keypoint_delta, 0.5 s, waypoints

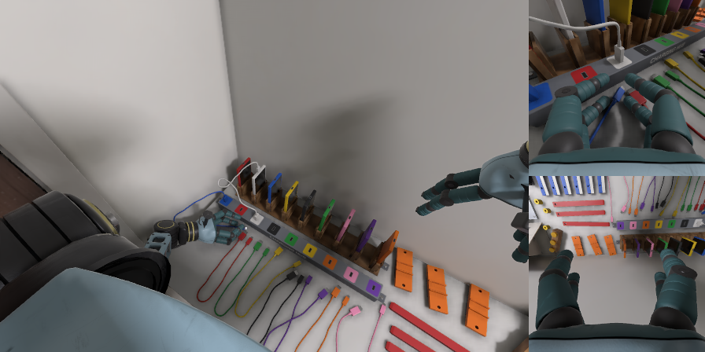R 319 344 189, 0 100 0, -82 0 57, 112, tips 19 -66 131, 19 66 131, -19 66 131, -19 -66 131. L -90 744 394, 87 36 33, 35 0 -94, 20, tips 19 18 131, 19 -18 131, -19 -18 131, -19 18 131. Base. Camera 771, 0 78 63, 100 0 0

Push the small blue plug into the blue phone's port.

R500500499501500501501500501 L503501500502499493500499502t500500500i500500500m500500500r500500500 B500500500
